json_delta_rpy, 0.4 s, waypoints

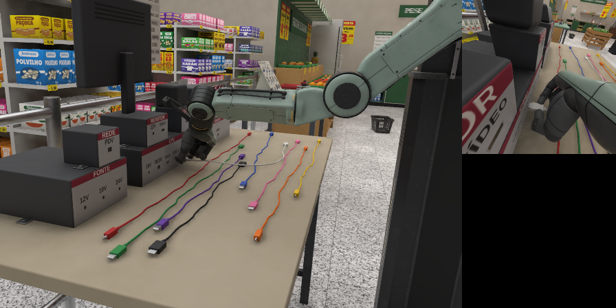R -17 -737 21, -2 -44 -90, -99 10 -3, 3, tips 20 39 129, 25 68 131, 8 54 75, -13 52 67. Base. Camera 1003 -299 341, -93 -27 -25, -29 96 4

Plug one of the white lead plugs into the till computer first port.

{"arm": {"position": {"x": 3.0, "y": -5.6, "z": 2.8}, "rotation": {"roll": -1.8, "pitch": -1.5, "yaw": -2.9}, "grip": 0.00, "thumb": {"thumb_x": 4.7, "thumb_y": 22.9, "thumb_z": -12.9}, "index": {"index_x": 4.4, "index_y": -21.8, "index_z": -13.7}, "middle": {"middle_x": 0.0, "middle_y": 0.8, "middle_z": 0.0}, "ring": {"ring_x": 0.0, "ring_y": 0.0, "ring_z": 0.1}}, "base": {"forward": 0.1, "left": 0.0, "turn_left": 0.0}}
